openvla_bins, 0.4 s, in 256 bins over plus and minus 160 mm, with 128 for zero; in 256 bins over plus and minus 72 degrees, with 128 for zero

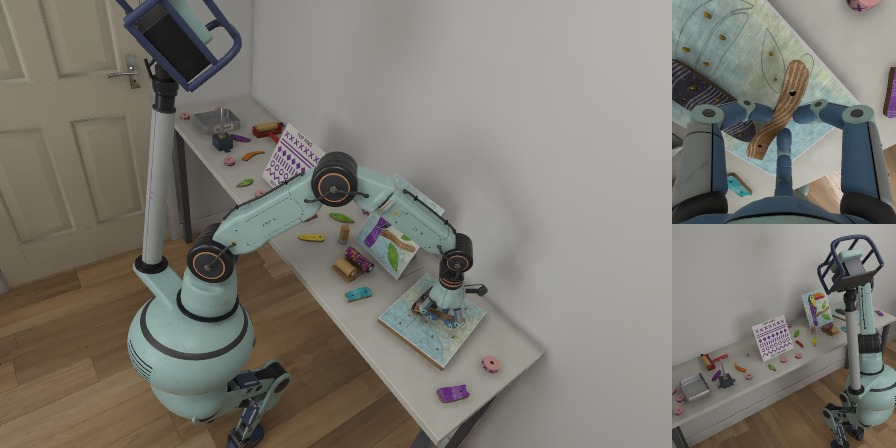R 295 265 1198, 1 78 63, -50 55 -67, 24, tips 0 -22 132, 17 10 132, -16 9 132. Base. Camera 981, 15 -76 -63

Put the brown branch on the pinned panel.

137 147 137 129 122 148 15 128 128 128 128 128 128 128 128 128 128 128 128
